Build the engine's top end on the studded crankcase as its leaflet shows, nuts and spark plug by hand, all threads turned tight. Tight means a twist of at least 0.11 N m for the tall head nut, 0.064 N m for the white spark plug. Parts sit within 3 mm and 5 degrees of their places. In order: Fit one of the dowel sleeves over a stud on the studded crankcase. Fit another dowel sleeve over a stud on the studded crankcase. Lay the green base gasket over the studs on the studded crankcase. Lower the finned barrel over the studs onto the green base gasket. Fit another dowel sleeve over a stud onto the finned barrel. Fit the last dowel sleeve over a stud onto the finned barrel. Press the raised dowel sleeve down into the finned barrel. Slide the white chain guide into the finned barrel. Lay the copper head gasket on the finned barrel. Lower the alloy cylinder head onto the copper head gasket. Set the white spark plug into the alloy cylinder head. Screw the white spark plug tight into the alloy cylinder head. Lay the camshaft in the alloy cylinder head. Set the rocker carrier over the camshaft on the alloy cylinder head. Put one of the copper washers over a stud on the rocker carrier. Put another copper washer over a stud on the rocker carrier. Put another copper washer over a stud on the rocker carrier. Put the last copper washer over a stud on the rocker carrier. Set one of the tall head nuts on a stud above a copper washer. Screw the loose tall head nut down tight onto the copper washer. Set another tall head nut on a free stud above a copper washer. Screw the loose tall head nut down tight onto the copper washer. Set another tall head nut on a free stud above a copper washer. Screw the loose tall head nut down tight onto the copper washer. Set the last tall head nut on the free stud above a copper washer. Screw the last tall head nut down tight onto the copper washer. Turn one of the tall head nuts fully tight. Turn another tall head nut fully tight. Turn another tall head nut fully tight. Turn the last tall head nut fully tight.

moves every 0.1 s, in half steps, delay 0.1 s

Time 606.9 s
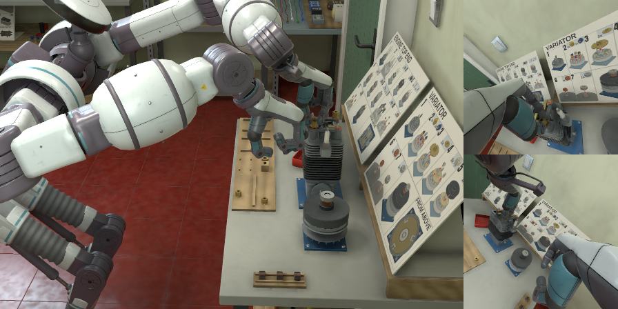C529 R525649519500600501596500529009t524537633i526579635m509554593e398623471 L553659585504600502415504447000t516454653i531428655m509444587e489606679

Lt497496500i503503500
Lt496499500i504500500
Lt496501500i505499500
Lt499503500i502497500
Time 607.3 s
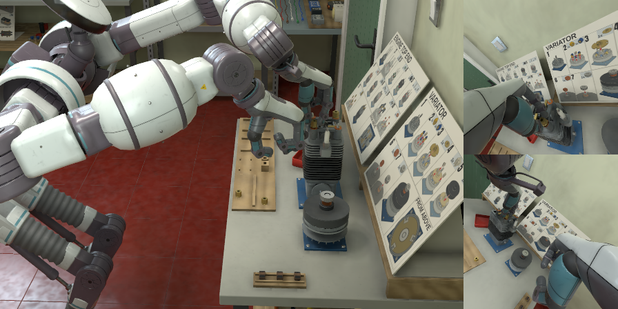C529 R525649519500600501596500529009t524537633i526579635m509554593e398623471 L553659585504600502415504447000t510451653i537430655m509444587e489606679

Lt504507500i495494500
Lt511508500i489493500
Lt514507500i487494500
Lt510502499i491499499
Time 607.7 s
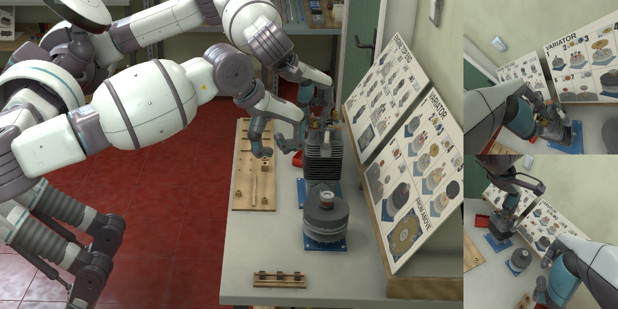C529 R525649519500600501596500529009t524537633i526579635m509554593e398623471 L553659585504600502415504447005t516458653i530423655m509444587e489606679

Lt505496499i496505499
Lt502490498i500510498
Lt501489498i501511498
Lt499491498
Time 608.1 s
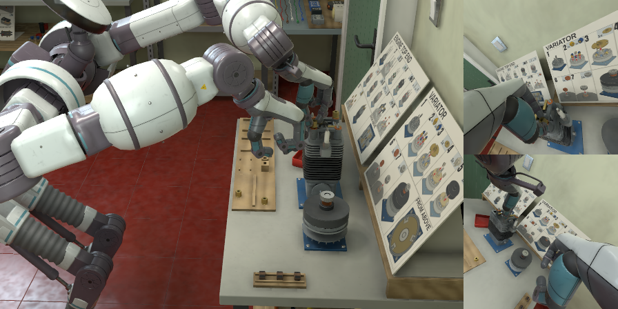C529 R525649519500600501596500529009t524537633i526579635m509554593e398623471 L553659585504600502415504447003t523457653i524425654m509444587e489606679

Lt498491498i502509498
Lt497490498i503510498
Lt497490497i505510497
Lt497489498i505510497
